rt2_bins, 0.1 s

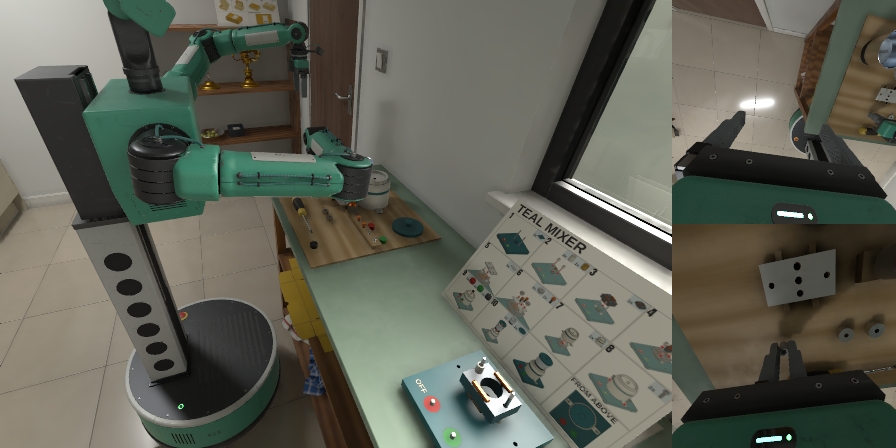R 507 85 42, 0 0 -100, 1 -100 0, 13. L 553 459 313, 0 0 -100, 0 -100 0, 110. Base. Camera 183 -943 647, 30 77 -57, 94 -35 3

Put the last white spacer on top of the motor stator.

0 128 129 132 128 128 128 233 128 128 128 128 128 128 0 128 128 128
